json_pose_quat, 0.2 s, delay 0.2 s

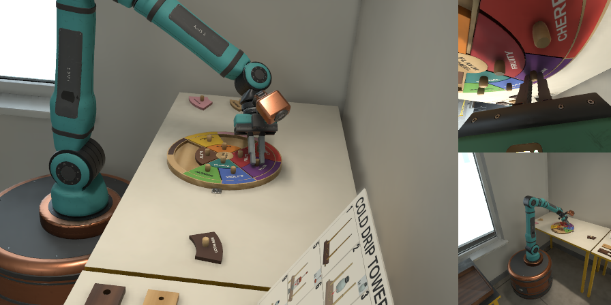R 642 55 36, 37 -53 -76, 81 58 0, 13. Base. Camera 1132 -1115 687, -39 80 -45, 88 46 6
{"arm": {"position": [0.642, 0.055, 0.036], "rotation": [0.306, 0.429, 0.835, -0.158], "gripper": 0.013}, "base": [0.000, 0.000, 0.000]}

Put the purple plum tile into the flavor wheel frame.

{"arm": {"position": [0.642, 0.055, 0.039], "gripper": 0.034}}
